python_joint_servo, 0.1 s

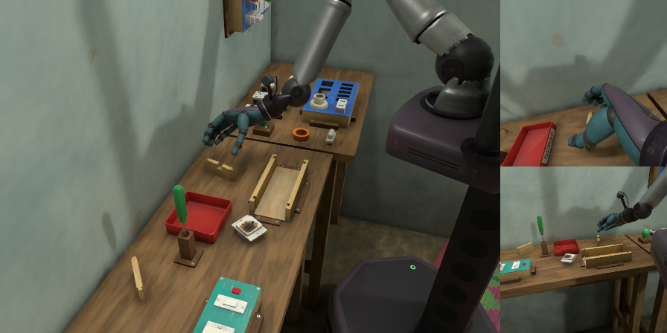R joints 6 58 38 114 -20 -36 39, 509 348 100, -6 82 -58, 100 7 -1, 79, tips 15 -2 124, 21 90 125, 4 94 125, -12 94 122, -28 90 109. Torso joints 703. Camera -138 954 682, 54 -60 -60, -75 -66 -2
arm.servo_j([0.102, 1.019, 0.658, 1.981, -0.347, -0.620, 0.673])
arm.gripper.move(0.079)
arm.move_thumb(0.015, -0.002, 0.124)
arm.move_index(0.021, 0.090, 0.125)
arm.move_middle(0.004, 0.094, 0.125)
arm.move_ring(-0.012, 0.094, 0.122)
arm.move_little(-0.028, 0.090, 0.109)
torso.move(0.703)

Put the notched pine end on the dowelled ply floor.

arm.servo_j([-0.040, 0.965, 0.610, 2.064, -0.009, -0.842, 0.623])
arm.gripper.move(0.057)
arm.move_thumb(0.015, 0.010, 0.124)
arm.move_index(0.021, 0.078, 0.125)
arm.move_middle(0.004, 0.082, 0.125)
arm.move_ring(-0.013, 0.083, 0.122)
arm.move_little(-0.028, 0.078, 0.109)
